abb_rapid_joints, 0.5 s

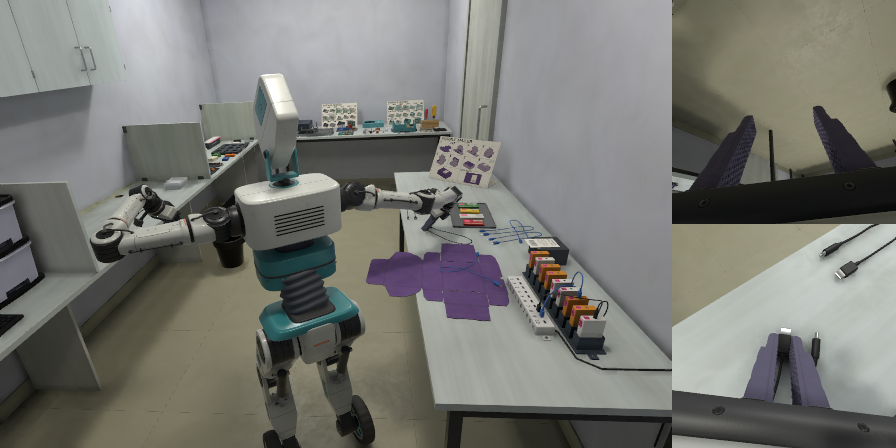R joints 150 108 -146 37 -66 73 -85, 292 -769 17, 56 15 -82, 26 -97 0, 15. L joints 112 91 -101 114 -67 70 147, 428 331 212, 33 -47 -82, 82 58 0, 70. Torso joints 322. Base. Camera -1173 359 860, 84 -37 -40, -42 -91 -6
T_ROB_R: MoveAbsJ [149.8,107.6,-146.2,37.4,-65.6,73.2,-84.6], vmax, fine, tool0;
T_ROB_R: g_MoveTo 14.7;
T_ROB_L: MoveAbsJ [112.3,91.3,-101.2,114.4,-67.3,70.1,147.3], vmax, fine, tool0;
T_ROB_L: g_MoveTo 70.5;
Set_torso [322.4];
Set_base [0.0,0.0,0.0];

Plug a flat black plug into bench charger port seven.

T_ROB_R: MoveAbsJ [131.8,110.0,-123.1,49.8,-70.4,73.7,-79.2], vmax, fine, tool0;
T_ROB_R: g_MoveTo 0.0;
Set_base [-0.1,0.0,0.0];
